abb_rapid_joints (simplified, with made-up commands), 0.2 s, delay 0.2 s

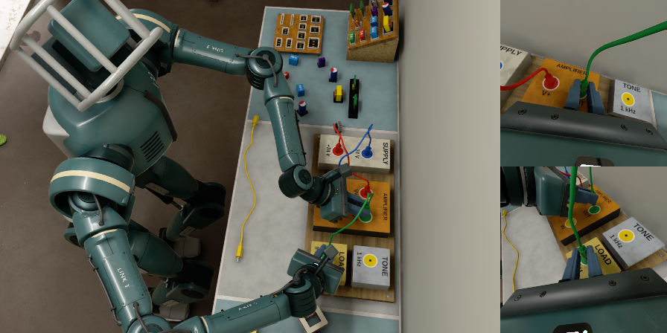R joints 78 60 -91 89 -49 44 -64, 540 -198 888, 27 75 -60, 94 -34 -1, 14. L joints 84 -4 -100 70 -147 74 92, 621 -76 890, 80 6 -60, 8 -100 0, 14. Torso joints 335. Base. Camera 482 -697 2070, -11 51 -85, 99 12 -5
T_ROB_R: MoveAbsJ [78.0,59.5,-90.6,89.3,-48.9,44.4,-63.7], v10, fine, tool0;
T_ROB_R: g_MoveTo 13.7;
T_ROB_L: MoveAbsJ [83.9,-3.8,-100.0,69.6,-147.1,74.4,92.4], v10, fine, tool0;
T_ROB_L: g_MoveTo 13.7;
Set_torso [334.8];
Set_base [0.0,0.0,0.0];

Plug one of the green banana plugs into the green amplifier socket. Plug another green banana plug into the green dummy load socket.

T_ROB_R: MoveAbsJ [76.4,58.7,-90.9,88.1,-49.4,43.8,-64.8], v40, fine, tool0;
T_ROB_R: g_MoveTo 0.0;
T_ROB_L: MoveAbsJ [82.0,-4.5,-100.8,67.6,-147.9,73.0,92.7], v50, fine, tool0;
T_ROB_L: g_MoveTo 0.0;
